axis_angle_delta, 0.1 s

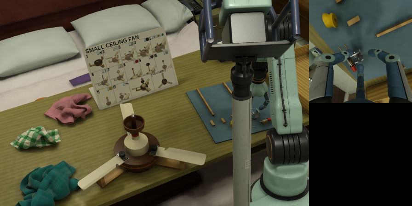R 379 -182 68, 0 0 -100, 45 -89 0, 43, tips 0 -30 147, 26 15 146, -26 15 147. Base. Camera -707 728 1290, 70 -28 -65, -42 -91 -6

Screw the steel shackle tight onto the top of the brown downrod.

position: -0.1 -0.2 -0.1; rotation: 0.15 0.04 -0.99 0.8; gripper: 4.4; thumb: 0.0 0.0 0.0; index: 0.0 0.0 0.0; middle: 0.0 0.0 0.0
base: 0.0 0.0 0.0
